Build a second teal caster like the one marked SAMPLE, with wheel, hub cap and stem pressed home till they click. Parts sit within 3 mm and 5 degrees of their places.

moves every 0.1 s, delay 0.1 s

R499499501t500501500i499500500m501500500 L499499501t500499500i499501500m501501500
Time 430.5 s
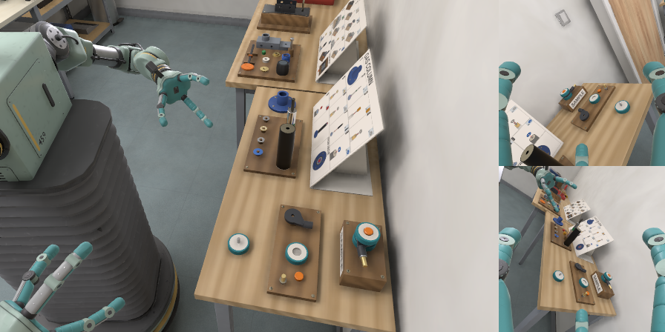C546 R438629311549507587586484452142t500418647i571541647m429541647e342601264 L467637426557507418418503443142t500582647i571459647m429459647e399661529

R506498505503500498500t500509500i492496500m508496500 L501492503501501499500t500495500i496503500m504503500
R516498511507499495500t500512500i490494500m510494500 L505482506504503497500t500495500i496502500m504502500
R532500523511499493500t500511500i491494500m509494500 L509466514509505495500t500496500i496502500m504502500
R548505536512499491500t500507499i491495499m509495499 L513451523515507493500t500497500i496502500m504502500
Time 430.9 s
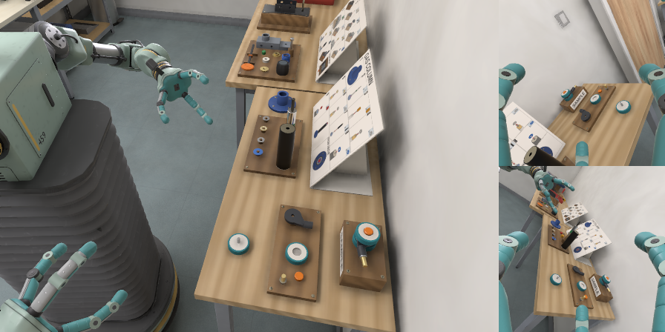C546 R440629313549502587586484452127t500429647i562536647m438536647e344603263 L468635427556508418417506444138t500577647i567462647m433462647e400659530

R557511547509501493500t500506500i491495500m509495500 L510444536520506494500t500497500i496502500m504502500
R559518555504503497500t500505500i491495500m509495500 L502445550525502496500t500497500i496502500m504502500
R554524559496505502500t500506500i490494500m510494500 L488460561526495502500t500497500i496502500m504502500
R549530562489507507500t500507500i490494500m510494500 L476480567525488509500t500497500i496502500m503502500
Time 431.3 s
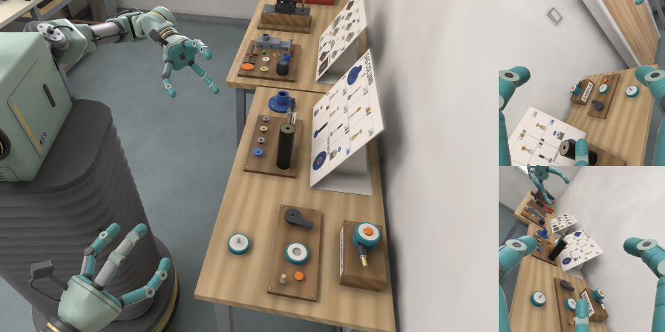C546 R458632327549491587585483450105t500437647i551530647m449530647e363610258 L471620438553524419415522451127t500573647i562464647m438464647e404636539

R543534563483509510500t500508500i490494500m510494500 L470504568522482516500t500497500i497502500m503502500
R539537562478510513500t500508500i490494500m510494500 L470521567518477522500t500497500i497502500m503502500
R534538560475511514500t500508500i491495500m509495500 L478531564513476528500t500497500i496502500m504502500
R531538557474511515500t500508500i496498500m504497500 L489535560508476532500t500497500i496502500m504502500
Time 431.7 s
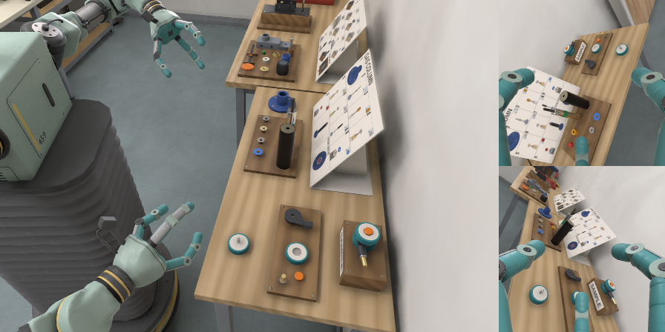C546 R472644347556511582583482446079t500447647i539522647m461522647e383615259 L463621460560551438422520441118t500569647i558467647m442467647e388618547

R528537555472512515500t500509500i496498500m504498500e584488523 L500530552504479531500t500497500i496502500m504502500
R524538554470512515500t500501500 L508522540501484527500t500497500i496502500m504502500
R520541555467512516500t500508499i486492497m514492497 L509513527500489519500t500496500i496502500m504502500
R516543556465512516500t500504500i499499500m501500500e610475569 L506506514t500496500i496502500m504502500
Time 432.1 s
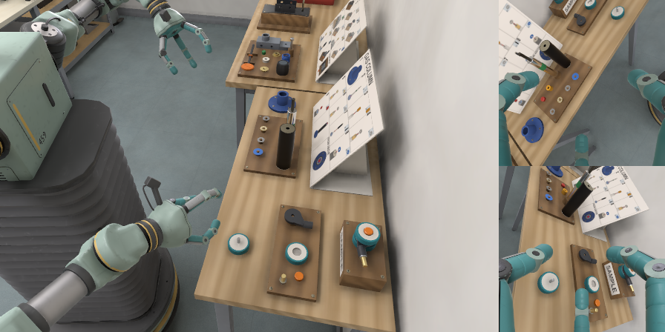C546 R481657365561543567579479442067t500454647i534520647m466520647e407614265 L462631476552571452433499425109t500565647i553469647m447469647e382614548

R511543557464512515500t500505500e610479587 L502502506500497505500t500496500i496503500m504503500
R506542557464512513500t500503500i506503501m494503501e602487602 Lt500496500i496503500m504503500
R500535551469511509500t500502500e581500598 Lt500496500i496503500m504503500
R495525540477508504500e556513579 Lt500496500i496502500m504502500
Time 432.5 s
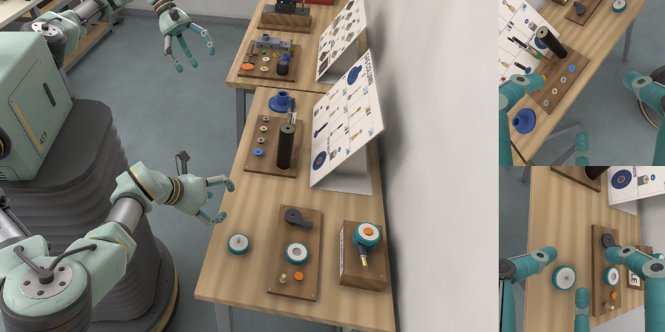C546 R485673382558573537576470442061t500460646i533519647m467519647e440608289 L463632479549574454436494423098t500560647i548472647m452472647e385615548

R493515526486505501500e532516551 Lt500496500i496502500m504502500
Lt500496500i496502500m504502500
R496502504497501499500 Lt500496500i496502500m504502500
Lt500497500i496503500m504502500
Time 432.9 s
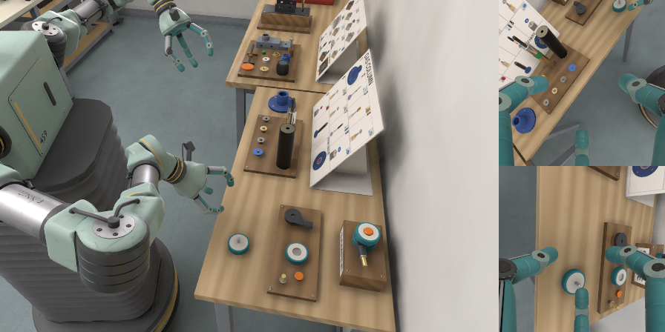C546 R483678390558579522573462444062t500461647i534519647m466519647e454611309 L463633479549574454436494423087t500555647i543475647m456475647e385615548

R499499500 Lt500496500i496503500m504502500
Lt500496500i496503500m504503500
Lt500495500i496502500m504503500
Lt500495500i495502500m504503500
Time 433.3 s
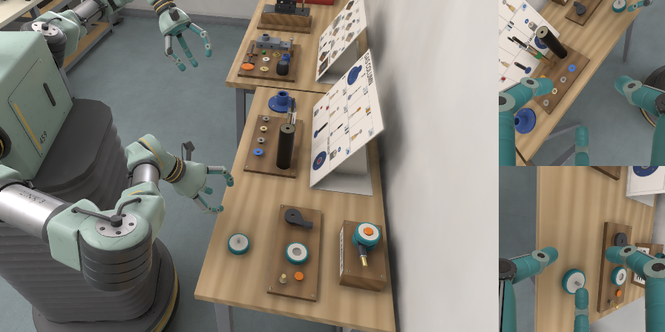C546 R483678390558578521573461444062t500461647i534519647m466519647e454612311 L463632479549574454436494423077t500550647i539478647m461477647e385615548

Lt500495500i495502500m505502500
R498498498 L498497498t500495500i495503500m505502500
Lt500495500i495503500m505502500
R498498498 L498497498t500495500i495503500m505503500
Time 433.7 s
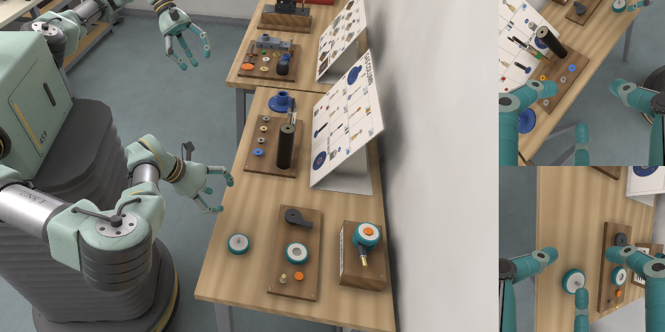C546 R483678390558578521573461444062t500461647i534519647m466519647e454612311 L463632479549574454436494423065t500543647i533481647m466480647e385615548

Lt500495500i495503500m505503500
Lt500495500i495503500m505503500
Lt500494500i495503500m505503500
Lt500494500i495503500m505503500
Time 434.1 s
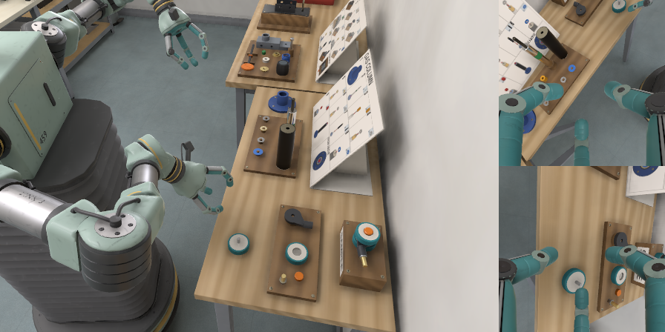C546 R483678390558578521573461444062t500461647i534519647m466519647e454612310 L463632478549574454436494423051t500537647i527484647m472483647e385615548

Lt500494500i495503500m505503500
Lt500494500i495503500m505503500
Lt500494500i495503500m505503500
Lt500494500i495503500m505503500 B502502498
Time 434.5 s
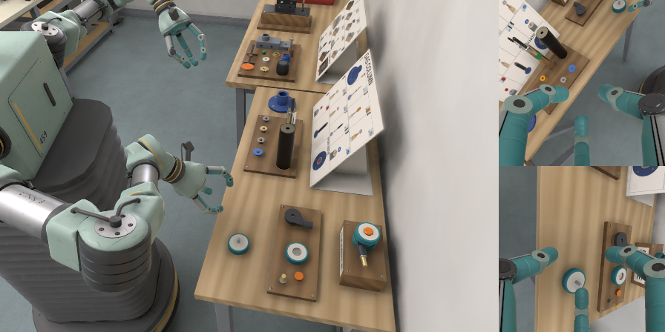C546 R483678390558578521573461444062t500461647i534519647m466519647e454612310 L463632478549574454436494423037t500529647i521487647m478487647e385615548

Lt500494500i495503500m505503500 B507508491
Lt500494500i495503500m505503500 B516518481
Lt500494500i495503500m505503500 B525527471
Lt500494500i495503500m505503500 B532535462
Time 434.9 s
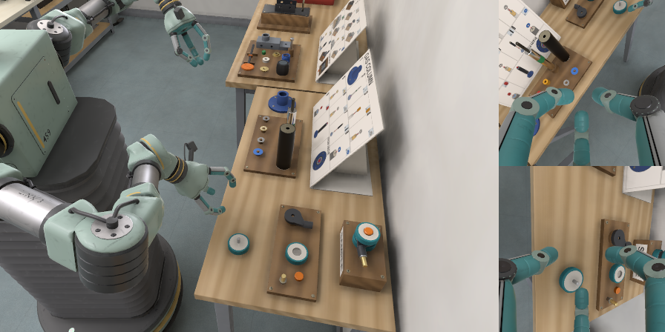C546 R486678389559578519571461441062t500461647i534519647m466519647e455612311 L469631478547574453434495425023t500521647i516491647m484490647e392615551

Lt500494500i495503500m505503500 B538541455
Lt500494500i495503500m505503500 B543545451
Lt500494500i495503500m505503500 B544546449
Lt500494499i495503499m505503499 B543545450
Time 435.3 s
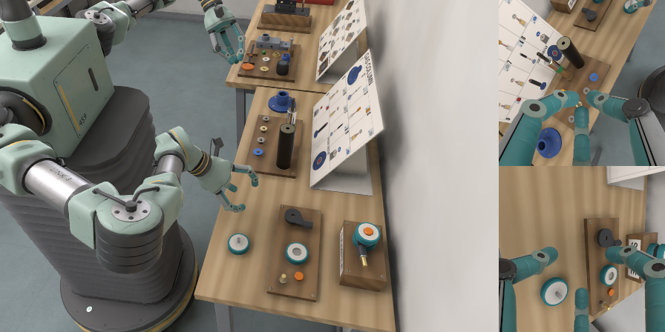C546 R501678391561578511562461432062t500461647i534519647m466519647e458612317 L497632482540574446424494435009t500514647i510494647m489494647e427615562

Lt500494499i494503499m505504499 B541542453
Lt500495500m505503500 B536538458
Lt500496500 B529532465
Lt500498499i496503498m504502498 B522523474
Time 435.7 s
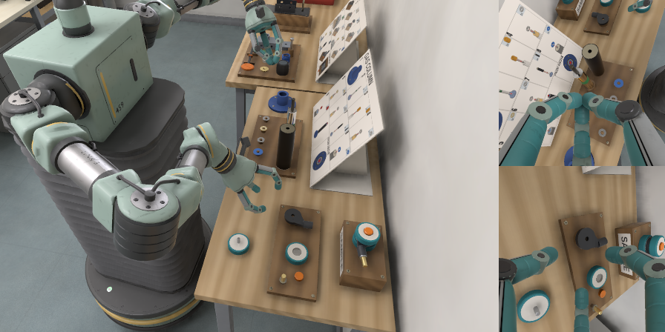C546 R515678390562579503553461424062t500461647i534519647m466519647e462612322 L523632480532574441416494446000t500508647i507496648m493496648e465615570

Lt500495497i492505496m507504495 B513514485
Lm507504496
Lt500495498
hold
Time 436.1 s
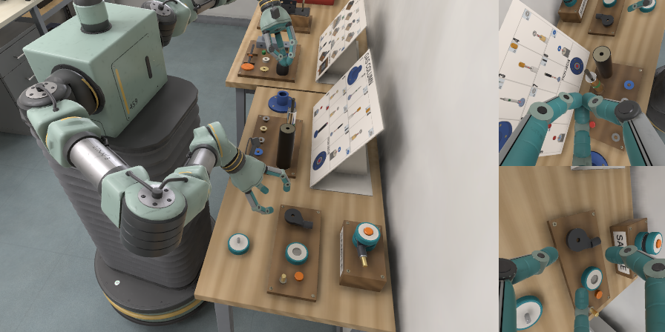C546 R518678389562579500550461422062t500461647i534519647m466519647e463612324 L530632479530574440414494449000t500508647i506497648m493497648e480615571

hold
hold
Li493504496
Li494504496
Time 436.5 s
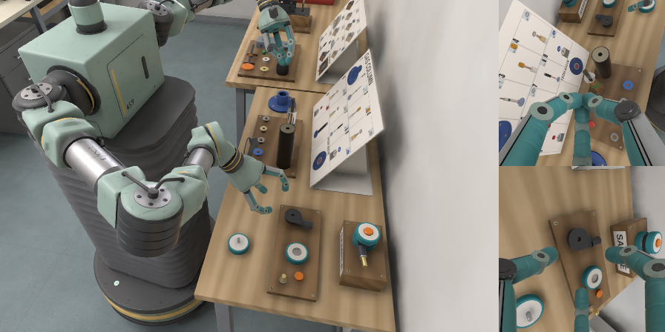C546 R518678389562579500550461422062t500461647i534519647m466519647e464612324 L530632479530574440414494449000t500508647i506497648m493497648e479615571

Lm506504496
hold
hold
Lt500496498
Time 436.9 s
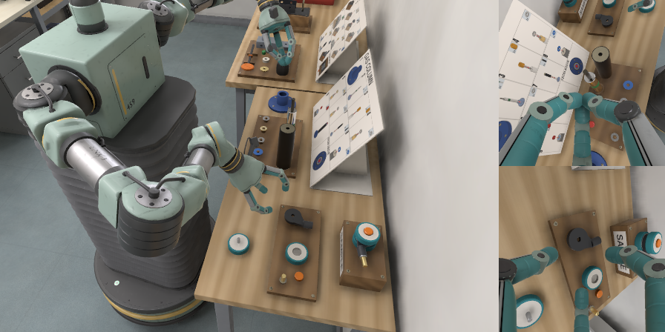C546 R518678389562578500550461422062t500461647i534519647m466519647e464612324 L529632479530574440414494449000t500508647i506497648m493497647e479615571

hold
hold
R505504499500500506500
R512510499500500514500
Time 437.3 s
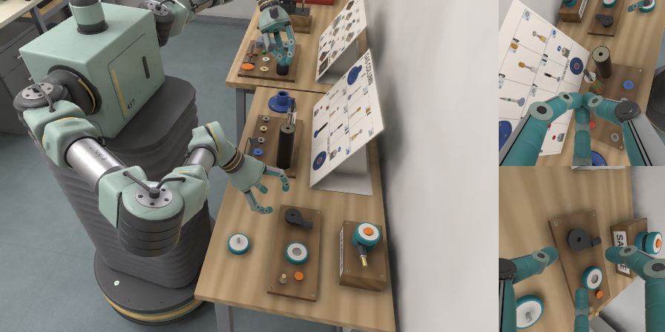C546 R518678389562579500550461422062t500461647i534519647m466519647e464612324 L529632479530574440414494449000t500508647i506497647m493497647e479615571

R521516499500500523500 Li494503497
R528521500500500530500
R532523500501500534500
R533524500501500535500
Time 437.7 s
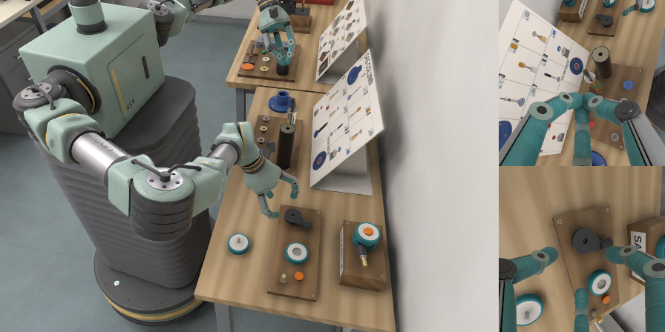C546 R525686389536593499559476423062t500461647i534519647m466519647e471608332 L529632479530574440414494449000t500508647i506497648m493497647e479615571

R531523501502500532500 Lm505503497
R526522501502500528500
R517522502502500519500
R509521501501500511500
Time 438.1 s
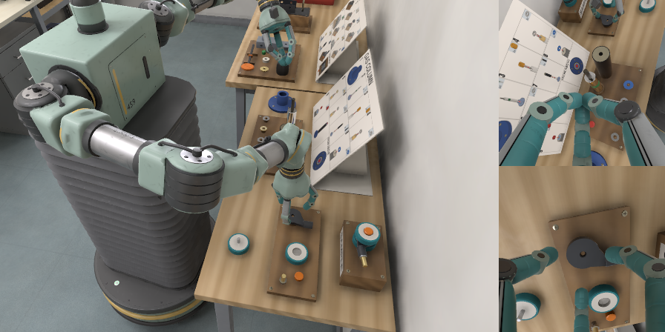C546 R533693389507600499563495423062t500461647i534519647m466519647e478610343 L529632479530574440414494449000t500508647i506497648m493497647e479615571

R503519500501500505500
R500515499t500504500i496498500m504498500
R499510500t500505500i495498500m505498500
Rt500505500i495498500m505497500
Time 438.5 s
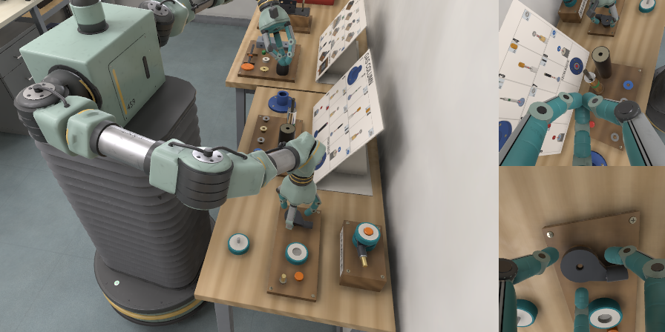C546 R535699389500600500563500423058t500463647i532518647m468518647e482616349 L529632479530574440414494449000t500508647i506497648m493497647e479615571

Rt500505500i495497500m505497500
Rt500505500i496497500m504497500 Lt500497498
Rt500505500i496497500m505497500
Rt500499500i496497500m501500500
